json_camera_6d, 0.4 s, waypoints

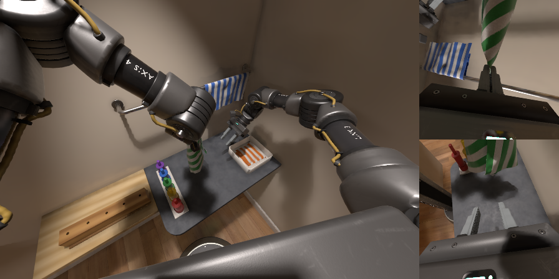R 86 4 745, -61 73 30, -50 -65 57, 40. L -81 -88 549, -9 -27 96, -99 8 -7, 2. Base. Head -11 49. Camera 772, 0 -66 -75
{"right": {"position": [0.086, 0.004, 0.745], "rotation": [-0.615, -0.201, -0.762, -0.495, -0.654, 0.572], "gripper": 0.040}, "left": {"position": [-0.081, -0.088, 0.549], "rotation": [0.056, 0.961, 0.272, -0.995, 0.077, -0.068], "gripper": 0.002}, "base": [0.000, 0.000, 0.000], "head": [-0.199, 0.851]}

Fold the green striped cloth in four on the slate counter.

{"right": {"position": [0.076, 0.017, 0.728], "rotation": [-0.683, -0.319, -0.657, -0.274, -0.722, 0.635], "gripper": 0.037}, "left": {"position": [-0.080, -0.088, 0.548], "rotation": [0.054, 0.961, 0.272, -0.995, 0.076, -0.069], "gripper": 0.000}, "base": [0.000, 0.000, 0.000], "head": [-0.199, 0.851]}
